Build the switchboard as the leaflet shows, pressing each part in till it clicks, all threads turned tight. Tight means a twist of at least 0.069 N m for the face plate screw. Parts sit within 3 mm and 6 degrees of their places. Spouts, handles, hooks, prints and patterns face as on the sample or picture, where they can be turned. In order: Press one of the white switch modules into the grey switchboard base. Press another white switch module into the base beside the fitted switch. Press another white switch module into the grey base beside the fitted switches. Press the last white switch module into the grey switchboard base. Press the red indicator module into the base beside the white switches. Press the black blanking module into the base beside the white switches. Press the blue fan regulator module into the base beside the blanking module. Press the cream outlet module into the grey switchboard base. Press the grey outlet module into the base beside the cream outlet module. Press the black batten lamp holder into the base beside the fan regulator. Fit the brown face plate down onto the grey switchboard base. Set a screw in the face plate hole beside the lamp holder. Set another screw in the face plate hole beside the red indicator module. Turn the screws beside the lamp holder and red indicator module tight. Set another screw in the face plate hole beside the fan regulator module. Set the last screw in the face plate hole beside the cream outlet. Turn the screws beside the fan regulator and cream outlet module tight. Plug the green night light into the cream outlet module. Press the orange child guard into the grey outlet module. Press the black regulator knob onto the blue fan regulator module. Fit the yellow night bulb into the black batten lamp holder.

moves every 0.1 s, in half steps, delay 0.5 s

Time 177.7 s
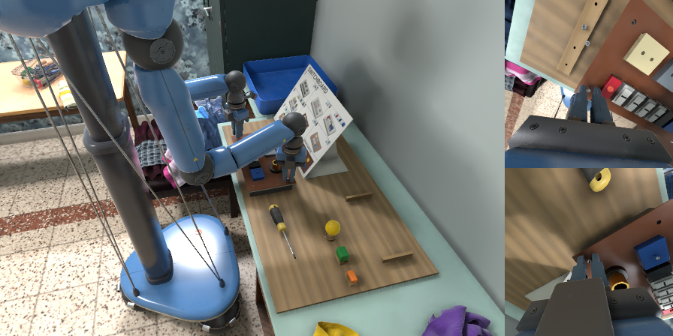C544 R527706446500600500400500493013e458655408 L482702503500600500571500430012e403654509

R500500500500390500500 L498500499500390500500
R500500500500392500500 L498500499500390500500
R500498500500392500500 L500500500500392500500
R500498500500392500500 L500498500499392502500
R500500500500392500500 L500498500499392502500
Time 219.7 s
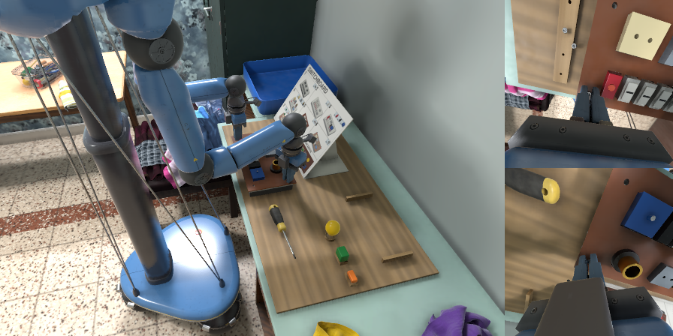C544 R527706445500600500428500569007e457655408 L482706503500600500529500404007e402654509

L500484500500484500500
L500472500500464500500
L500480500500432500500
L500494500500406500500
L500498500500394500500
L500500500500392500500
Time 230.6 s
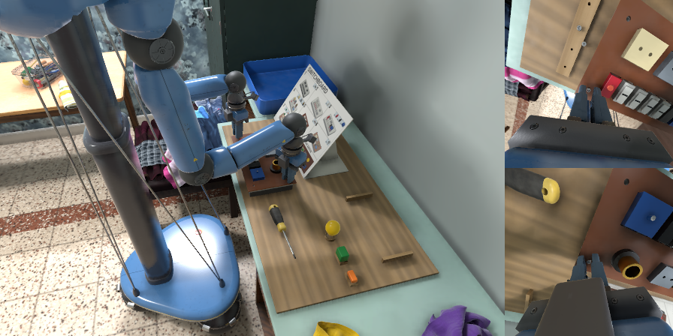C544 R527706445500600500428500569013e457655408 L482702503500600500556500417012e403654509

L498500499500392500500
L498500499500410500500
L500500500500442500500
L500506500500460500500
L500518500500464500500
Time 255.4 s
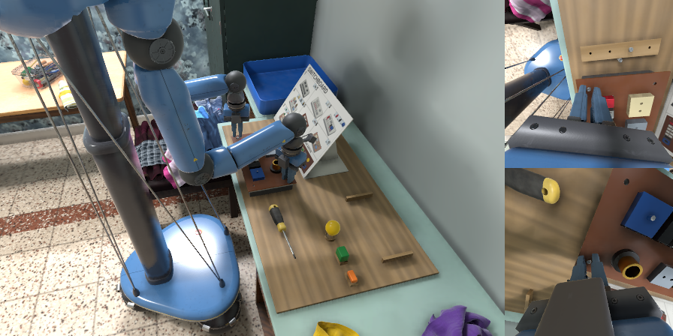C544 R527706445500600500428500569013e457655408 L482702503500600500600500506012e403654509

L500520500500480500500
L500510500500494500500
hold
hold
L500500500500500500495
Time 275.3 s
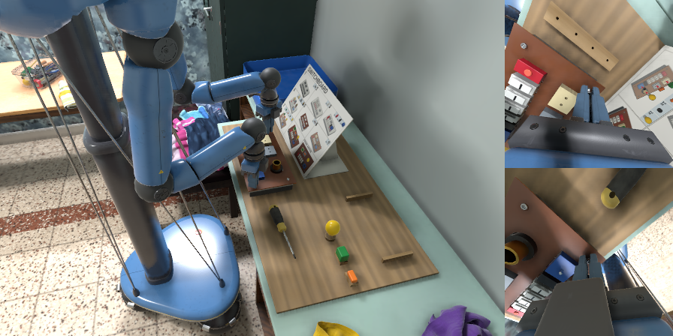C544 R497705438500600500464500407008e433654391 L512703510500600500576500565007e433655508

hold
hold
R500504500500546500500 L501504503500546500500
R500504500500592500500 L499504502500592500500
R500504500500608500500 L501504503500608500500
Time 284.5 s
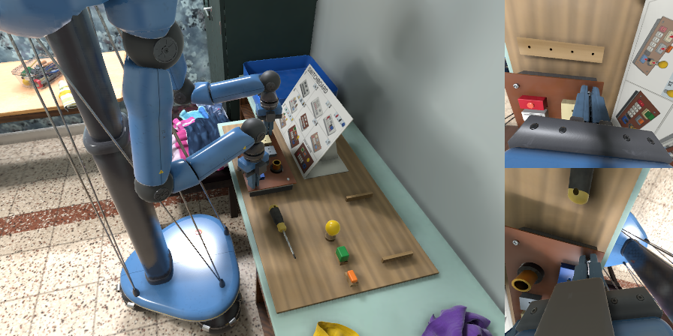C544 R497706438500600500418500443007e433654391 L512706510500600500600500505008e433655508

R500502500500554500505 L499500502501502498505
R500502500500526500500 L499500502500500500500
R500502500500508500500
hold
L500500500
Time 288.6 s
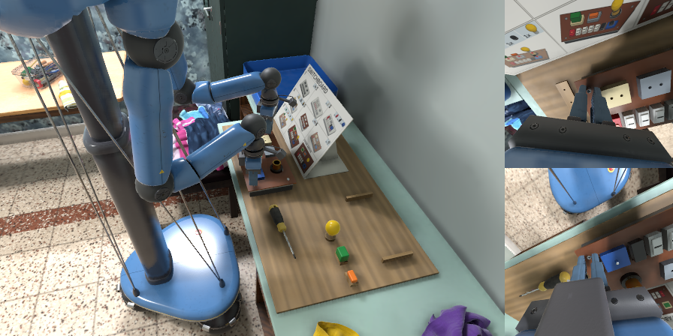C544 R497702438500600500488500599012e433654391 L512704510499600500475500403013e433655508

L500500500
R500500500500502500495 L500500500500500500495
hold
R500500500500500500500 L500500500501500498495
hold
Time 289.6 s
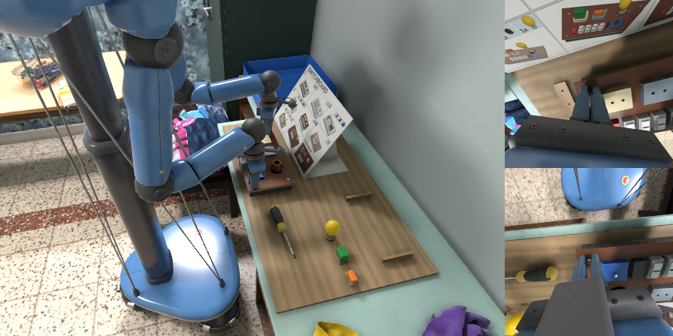C544 R497705438500600500468500595008e433654391 L512705510500600500476500403008e433655508

R500500500500546500500 L500500500500546500500
R500500500500588500500 L500500500500588500500
R500500500500606500500 L500500500500606500500
R500500500500608500500 L500500500500608500500
R500500500500608500500 L500500500500608500500
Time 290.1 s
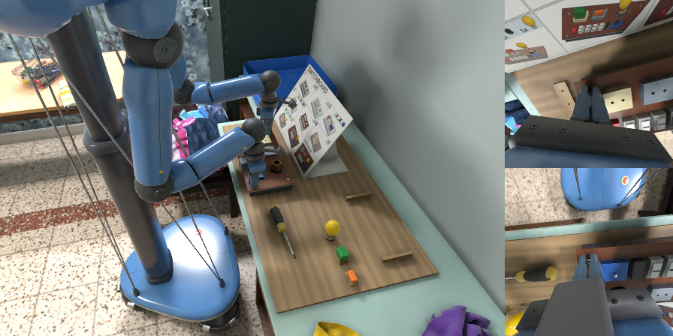C544 R497705438500600500469500595007e433654391 L512705510500600500476500403007e433655508

R500500500500608500500 L500500500500608500500
R500500500500608500500 L500500500500610500500
R500500500500608500500 L500500500500610500500
R500500500500610500500 L500500500500608500500
R500500500500610500500 L500500500500608500500
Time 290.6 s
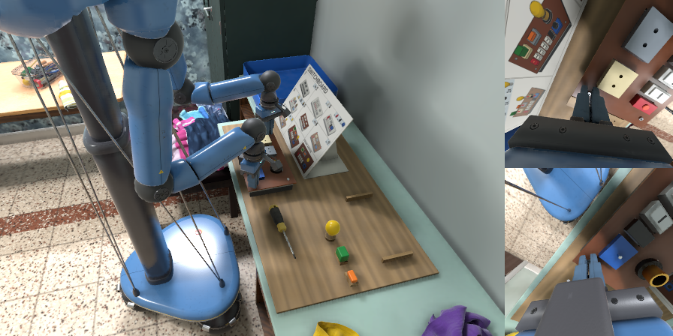C544 R497705438500600500561500580007e433654391 L512705510500600500406500465007e433655508

R500500500500608500500 L500500500500610500500
R500500500500608500500 L500500500500610500500
R500500500500610500500 L502500501500608500500
R500500500500610500500 L502500501500608500500
R500500500500608500500 L502500501500608500500
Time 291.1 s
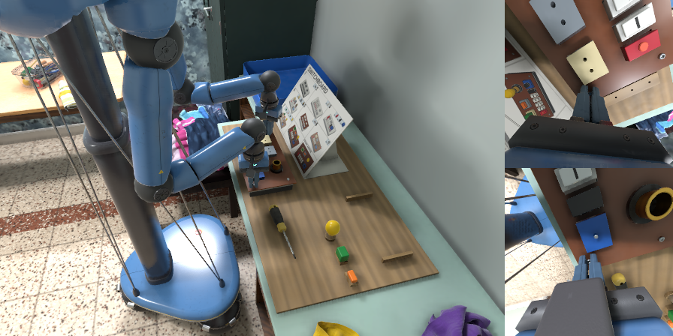C544 R497705438500600500599500487007e433654391 L512705510500600500423500563007e432655508

R500500500500608500500 L500500500500608500500
R500500500500608500500 L500500500500610500500
R501500498500608500500 L500500500500610500500
R501500498500610500500 L500500500500608500500
R501500498500610500500 L500500500500608500500
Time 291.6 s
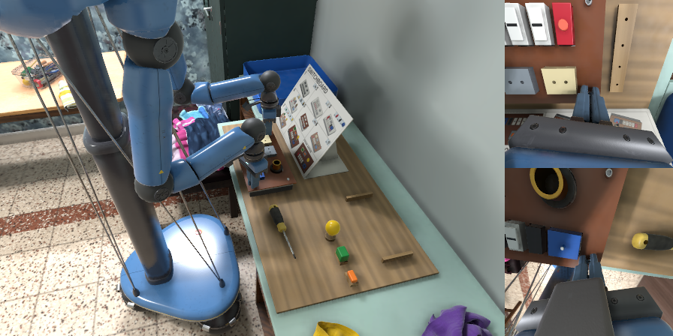C544 R497706438500600500548500412007e433654391 L512706510500600500506500600007e433655508

R501500498500608500500 L500500500500608500500
R501500498500608500500 L500500500500608500500
R501500498500610500500 L500500500500610500500
R501500498500608500500 L500500500500602500500
R501500498498608499500 L500500500500570500500
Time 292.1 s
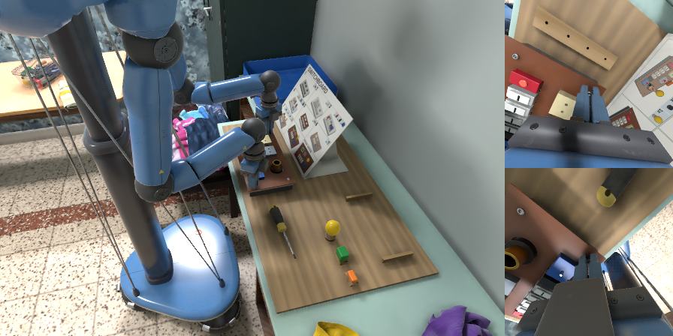C544 R497706438500600500448500414007e433654391 L512706510500600500589500545007e433655508

R501500498498604499500 L500500500500534500500
R501500498500582500500 L500500500500512500500
R501500498500554500506 L500500500500502500505
R501500498498526499500
R501500498498508499500
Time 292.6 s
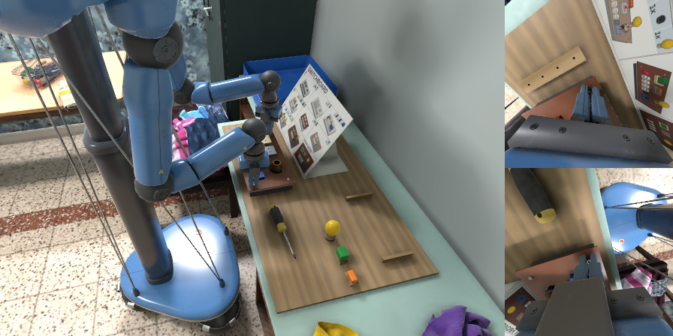C544 R497706438500600500400500501007e433654391 L512706510500600500587500451007e433655508

hold
hold
hold
L500500500
hold
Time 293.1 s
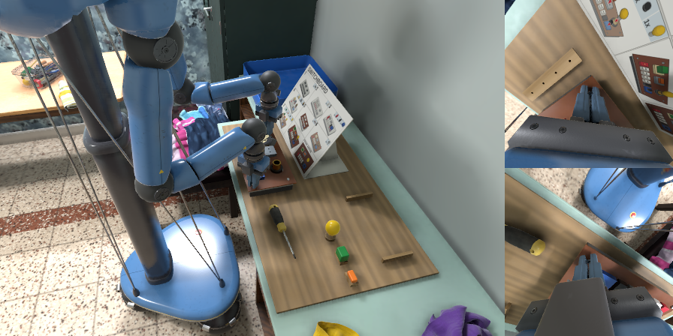C544 R497706438500600500416500554007e433654391 L512706510500600500582500443008e433655508

hold
R497484501500484500500 L500484500500484500500
R497472501500462500500 L500472500500462500500
R500480500500432500500 L500478500500432500500
R500494500500406500500 L500492500500406500500
R500500500500394500500 L500500500500394500500
R500500500500390500500 L500500500500392500500
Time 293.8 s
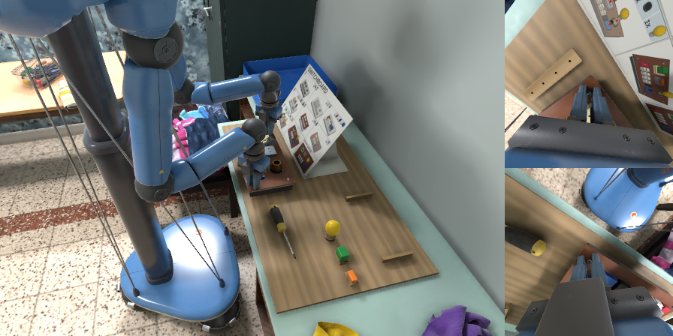C544 R497705438500600500415500552013e433654391 L512705510500600500583500444012e433655508

R500500500500392500500 L498500499500392500500
R500500500500392500500 L498500499500392500500
R500500500500390500500 L500500500500390500500
R500500500499392502500 L500500500500390500500
R500500500499392502500 L500500500500392500500
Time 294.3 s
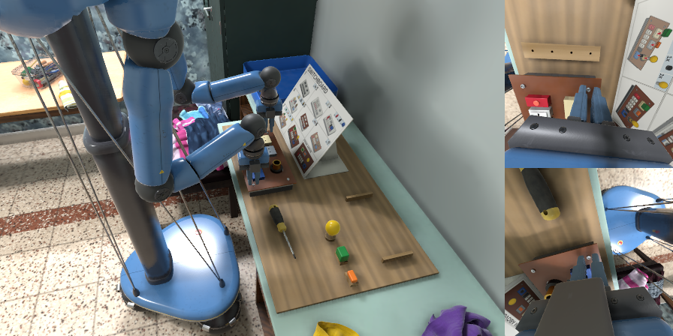C544 R497702438500600500406500466013e433654391 L512702510500600500595500530012e433655508

R500498500500392500500 L500500500500392500500
R500498500500392500500 L500498500500392500500
R500500500500390500500 L500498500500392500500
R500500500500390500500 L500500500500392500500
R498500499500392500500 L500500500500390500500
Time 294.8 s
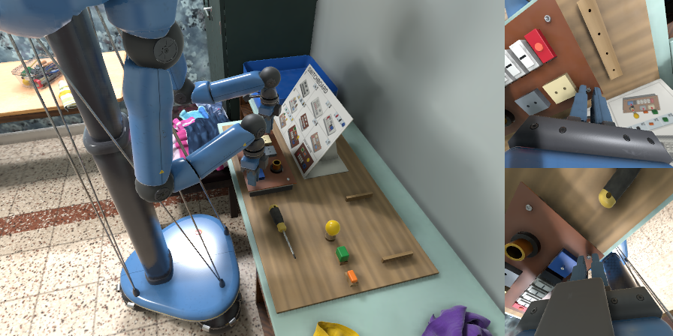C544 R497702438500600500472500404013e433654391 L512702510500600500532500595012e433655508

R500500500500392500500 L500500500500390500500
R500500500500392500500 L500500500500392500500
R500500500500392500500 L500500500500392500500
R500500500500390500500 L500498500500392500500
R500498500500390500500 L500498500501392498500
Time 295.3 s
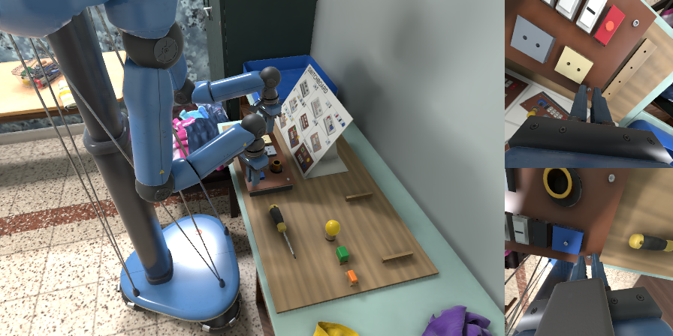C544 R497702438500600500576500435013e433654391 L512702510500600500427500568012e433655508

R500498500500392500500 L500500500501390498500
R500500500500392500500 L498500499500390500500
R500500500500392500500 L498500499500394500500
R500500500500392500500 L500500500500410500500
R500500500500394500500 L500502500500428500500
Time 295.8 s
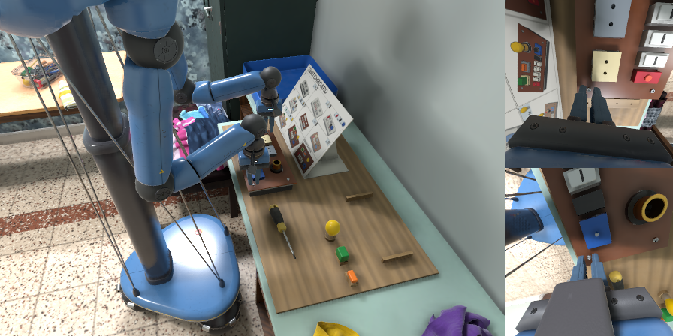C544 R497702438500600500597500524013e433654391 L512702510500600500402500481012e433655508

R500500500500404500500 L500510500500452500500
R500500500500420500500 L500518500500472500500
R500510500500440500500 L500516500
R500520500500456500500 L500510500
R498518499500476500500 L500504500500500500500
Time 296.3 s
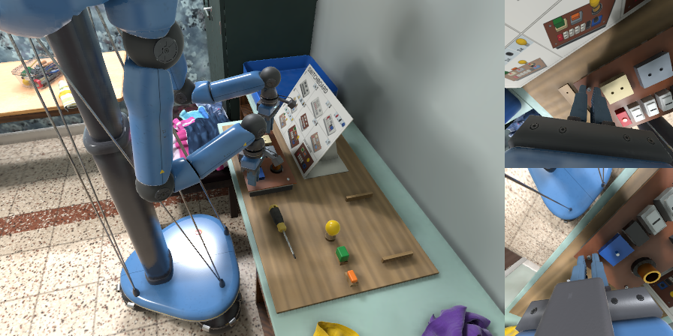C544 R497702438500600500529500596013e433654392 L512702510500600500459500409012e433655508

R498508499
hold
R500500500
R500500500500502500494 L500500500500500500495
hold
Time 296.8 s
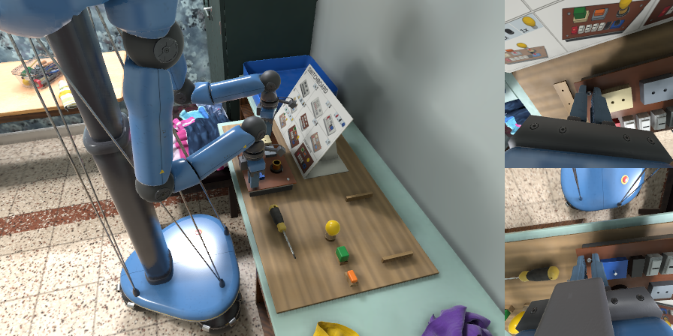C544 R497705438500600500468500595013e433654391 L512705510500600500476500403012e433655508

hold
R500500500500500500497
hold
R500500500500500500497 L500498500500500500497
hold
hold
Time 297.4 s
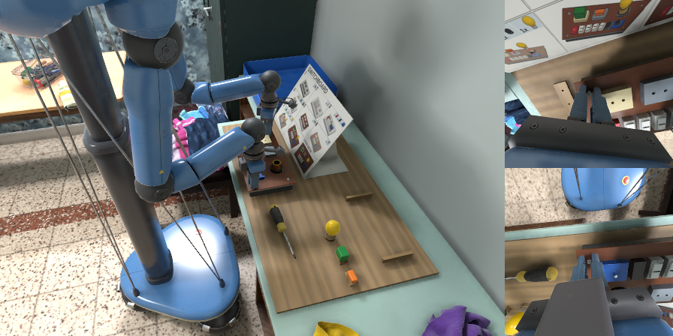C544 R497705438500600500468500595008e433654391 L512705510500600500476500403012e433655508

R500500500500506500500 L500498500501508498497
R500500500500546500500 L500498500500546500500
R500500500500588500500 L500498500500588500500
R500500500500606500500 L500498500500606500500
R500500500501608498500 L500500500500608500500
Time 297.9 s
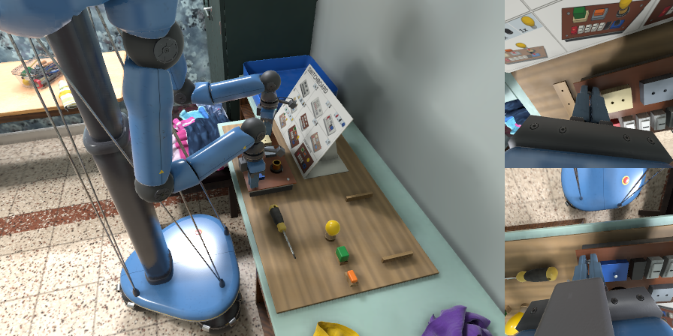C544 R497705438500600500468500595008e433654391 L512705510500600500476500403008e433655508

R500500500501608498500 L500500500500608500500
R501500498500608500500 L500500500500608500500
R501500498500608500500 L500500500500608500500
R501500498500610500500 L499500502500610500500
R501500498500610500500 L499500502500610500500
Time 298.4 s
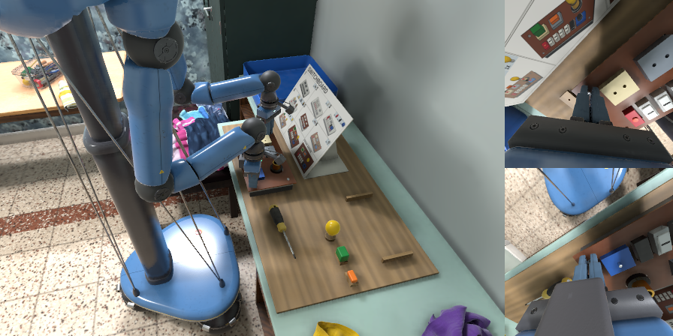C544 R497705438500600500533500594008e433654391 L512706510500600500422500438007e433655508

R499500497500608500500 L500500500500608500500
R499500497500608500500 L500500500500608500500
R499500497500608500500 L500500500500608500500
R499500497499610502500 L500500500500608500500
R498500499499610502500 L500500500500608500500
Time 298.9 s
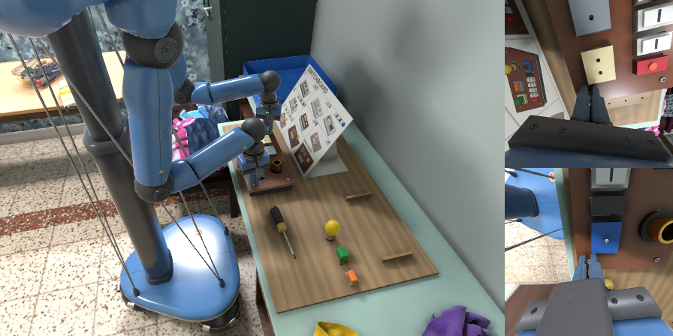C544 R497705438500600500596500529008e433654391 L512706510500600500404500527007e433655508

R498500499500608500500 L500500500500610500500
R498500499500608500500 L500500500500610500500
R498500499500608500500 L500500500500608500500
R498500499500608500500 L500500500500608500500
R498500499500608500500 L500500500500608500500
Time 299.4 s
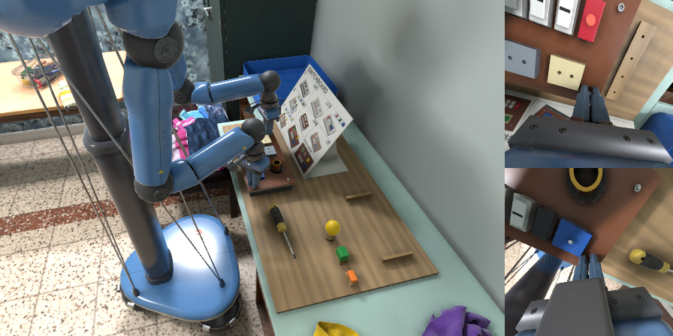C544 R497706438500600500573500432008e433654391 L512706510500600500474500597007e433655508

R498502499502610501500 L500500500500608500500
R498502499502610501500 L500500500500610500500
R498502499499608502500 L500500500500610500500
R498502499499608502500 L500500500500608500500
R498502499500608500500 L500500500500602500500
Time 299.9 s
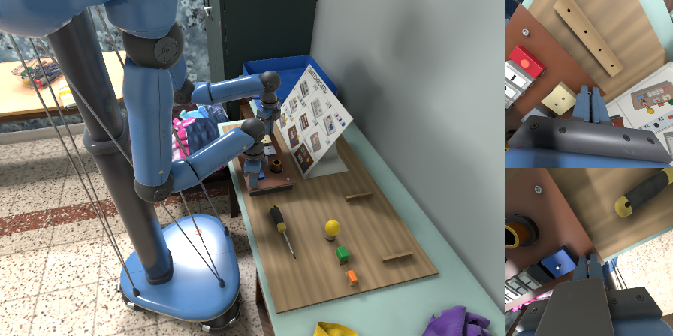C544 R497706438501600500478500402007e433654391 L512706510500600500571500570007e433655508

R498502499500608500500 L500500500500570500500
R500502500500604500500 L500500500500532500500
R500502500500582500500 L500500500500512500500
R500502500500554500505 L500500500500504500505
R500502500500528500500
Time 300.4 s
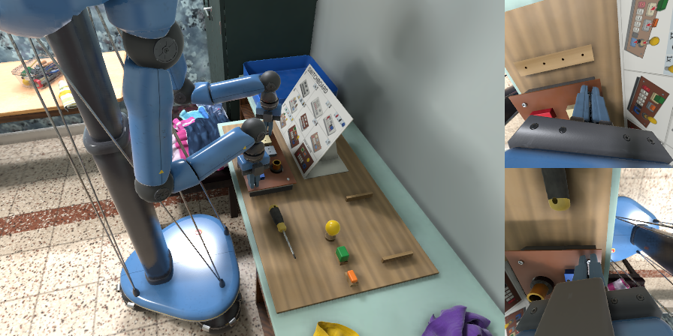C544 R497706438500600500405500470008e433654391 L512706510500600500597500474007e433655508

hold
hold
hold
hold
R500498500
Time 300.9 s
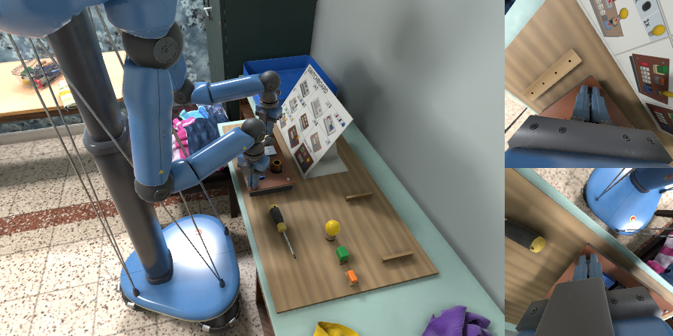C544 R497706438500600500414500550008e433654391 L512706510500600500582500443007e433655508

hold
hold
hold
R500484500500484500500 L500484500500482500500
R500472500500462500500 L500472500500462500500
R500480500500432500500 L500480500500432500500
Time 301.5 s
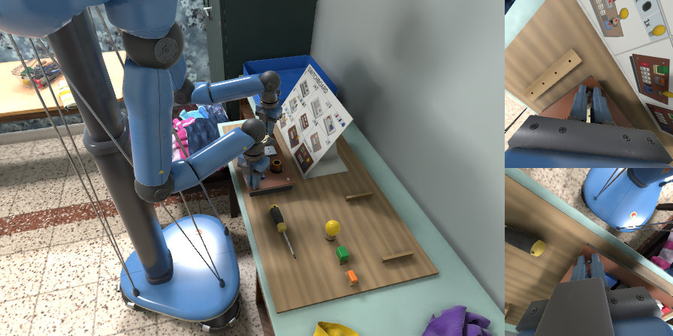C544 R497706438500600500416500554013e433654391 L512706510500600500582500443012e433655508

R500494500500406500500 L500492500500406500500
R500498500500394500500 L500498500500394500500
R500500500500390500500 L500500500500392500500
R500500500500390500500 L500500500500392500500
R500500500500392500500 L500500500500392500500
R498500499500392500500 L500500500500390500500
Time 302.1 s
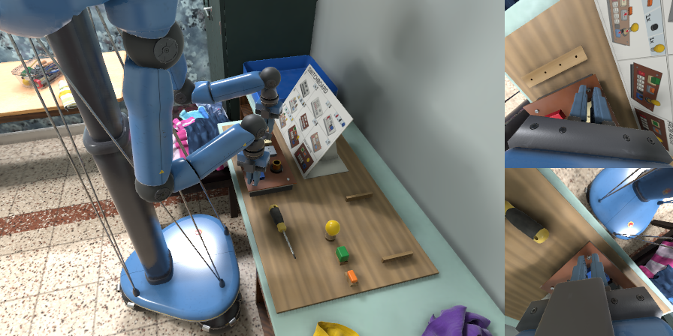C544 R497702438500600500404500526013e433654391 L512702510500600500595500470012e433655508

R498500499500392500500 L500500500500390500500
R500500500500392500500 L500500500500392500500
R500500500500392500500 L498500499500392500500
R500498500500390500500 L498500499500392500500
R500498500498390499500 L500500500500392500500
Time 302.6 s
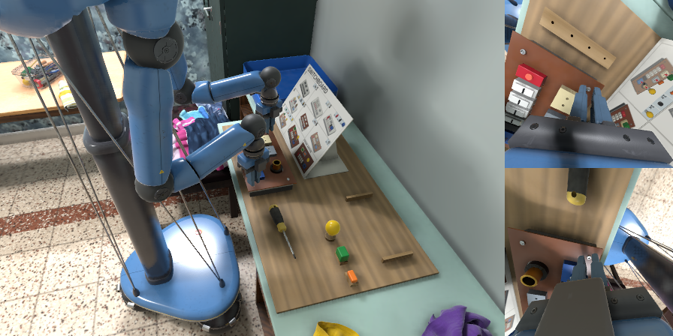C544 R497702438500600500428500431013e433654391 L512702510500600500575500566012e433655508

R500500500498392499500 L500498500500392500500
R500500500500392500500 L500498500500390500500
R500500500500392500500 L500500500500390500500
R500500500500392500500 L500500500500392500500
R500500500500392500500 L500500500501392498500
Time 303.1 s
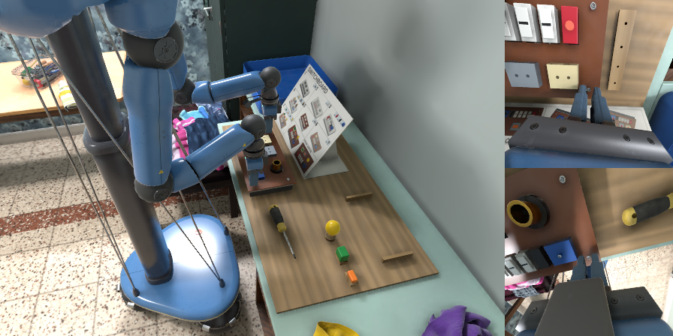C544 R497702438500600501524501403013e433654391 L512702510500600500480500598012e433655508

R500500500500392500500 L500500500501392498500
R500500500498390499500 L500500500500392500500
R500498500498390499500 L500498500500392500500
R500498500500392500500 L500498500500390500500
R500500500500392500500 L500500500500394500500
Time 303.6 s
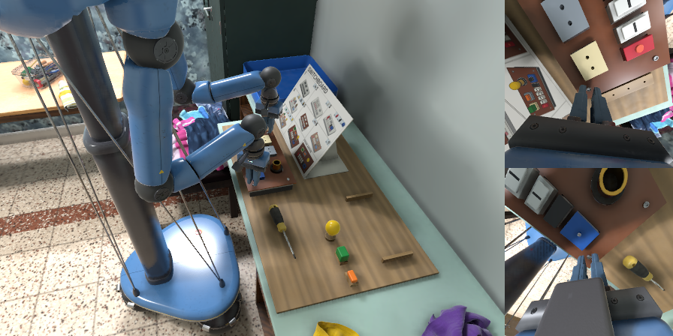C544 R497702438500600500596500472013e433654391 L512702510499600500405499532012e433655508

R500500500500392500500 L500500500500408500500
R500500500500394500500 L500502500500428500500
R500500500500406500500 L498510499500452500500
R498502499500420500500 L498520499500474500500
R498510499500438500500 L500518500500490500500
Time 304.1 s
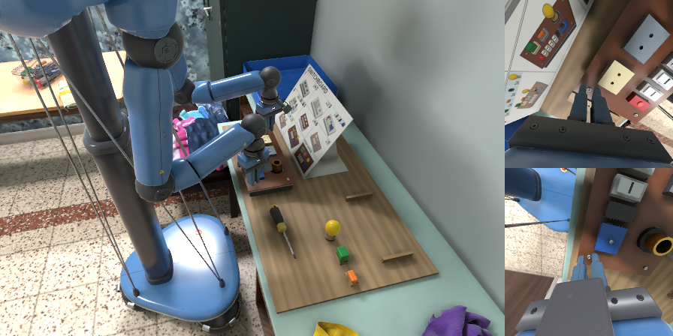C544 R497702438500600500572500569013e433654391 L512702510500600500425500434012e433655508

R500520500500458500500 L500508500
R500518500500478500500 L500502500
R500508500 L500500500500500500500
R500504500 L500500500
hold
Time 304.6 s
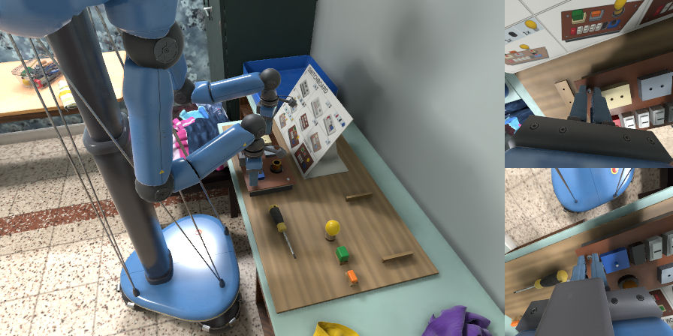C544 R497702438500600500488500599013e433654391 L512704510500600500475500403012e433655508

hold
R500498500500500500495 L500500500500500500495
hold
L500498500500500500495
hold
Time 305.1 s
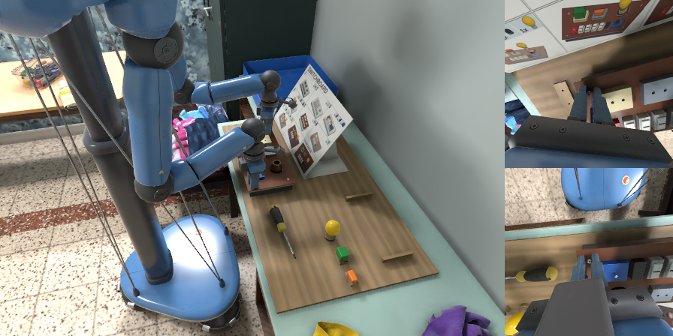C544 R497706438500600500468500595013e433654391 L512705510500600500476500403012e433655508

R500500500500500500497 L500500500501500498497
hold
R500500500500500500497 L500500500500500500497
hold
R500500500500508500500 L500500500500508500497
R500500500500546500500 L500500500500546500500
R500500500500588500500 L500500500500586500500
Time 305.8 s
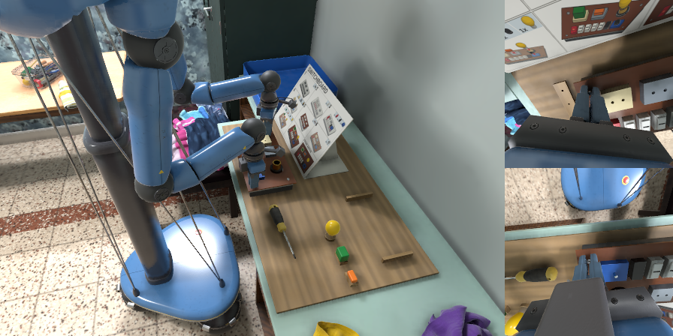C544 R497706438500600500468500595008e433654391 L512705510500600500476500403008e432655508

R500500500500606500500 L500500500500606500500
R500500500500608500500 L500500500500608500500
R500500500500608500500 L500500500500608500500
R500500500500608500500 L500500500500608500500
R500500500500608500500 L500500500500608500500
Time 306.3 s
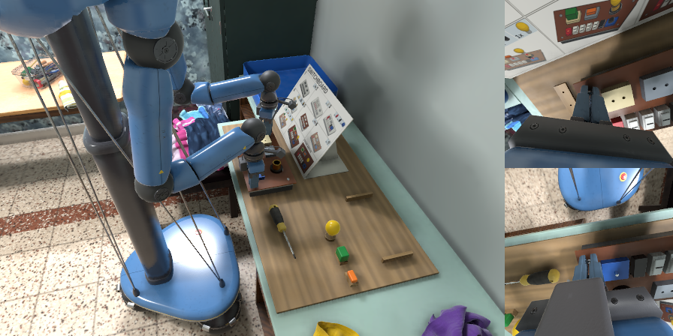C544 R497706438500600500483500599007e433654391 L512705510500600500462500408007e432655508

R500500500500608500500 L500500500500610500500
R500500500500608500500 L500500500500610500500
R500500500500610500500 L500500500500608500500
R500500500500610500500 L500500500500608500500
R498500499500608500500 L500500500500610500500
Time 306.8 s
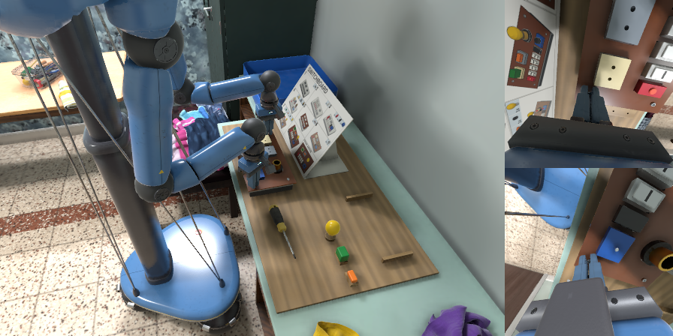C544 R497706438500600500582500557007e433654391 L512705510500600500400500495007e433655508

R498500499500608500500 L500500500500608500500
R498500499500608500500 L500500500500608500500
R498500499500610500500 L500500500500610500500
R498502499500610500500 L500500500500608500500
R498502499500608500500 L500500500500608500500
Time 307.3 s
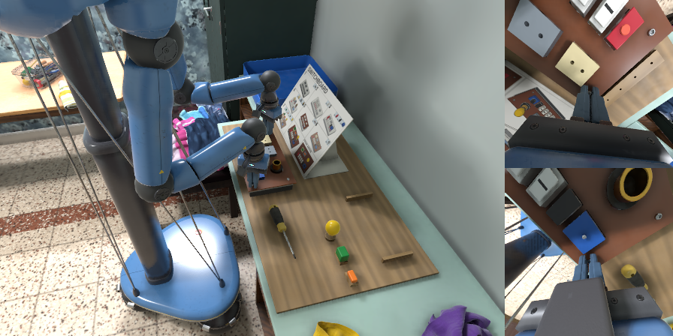C544 R497706438500600500591500458007e433654391 L512705510500600500446500584007e433655508

R498502499500608500500 L500500500500610500500
R498502499500608500500 L500500500500608500500
R498502499500608500500 L500502500500608500500
R498502499502608501500 L500502500500608500500
R498502499502608501500 L499502502500608500500
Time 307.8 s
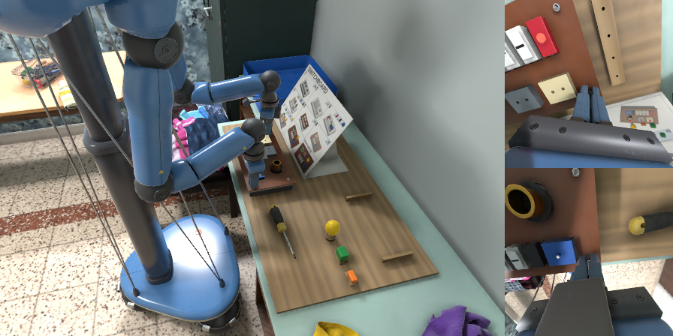C544 R497706438500600500508500400007e433654391 L512705510500600500546500589007e433655508

R500502500499610502500 L499502502500610500500
R500502500499610502500 L500502500500602500500
R500502500500608500500 L500502500500568500500
R500502500500604500500 L500502500500534500500
R500502500500582500500
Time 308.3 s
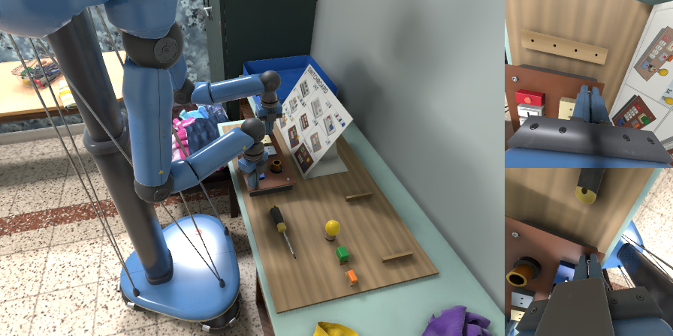C544 R497706438501600500418501442007e432654391 L512706510500600500600500505007e433655508

R500502500500554500506 L500502500500502500506
R500502500500526500500
R500502500500508500500
hold
hold
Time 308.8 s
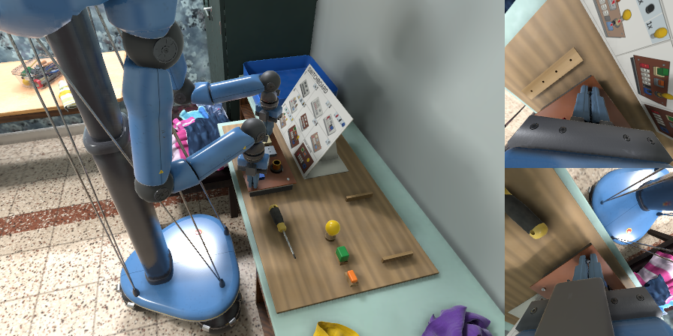C544 R497706438500600500407500538007e433654391 L512706510500600500582500443007e433655508

hold
hold
hold
R498484499500484500500 L499482502500484500500
R500470500500462500500 L499470502500462500500
